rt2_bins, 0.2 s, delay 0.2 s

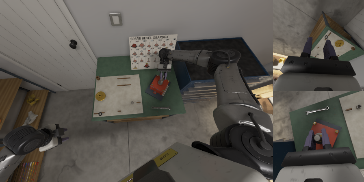R 432 -381 1006, -66 37 -66, 49 87 -1, 21. L 361 329 1098, 0 0 -100, 100 -4 0, 36. Base. Head -28 68. Camera 210 -27 1627, 33 -18 -93, -47 -88 0

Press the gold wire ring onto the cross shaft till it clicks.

0 128 128 129 128 128 128 220 128 128 128 128 128 128 158 128 128 128 128 128
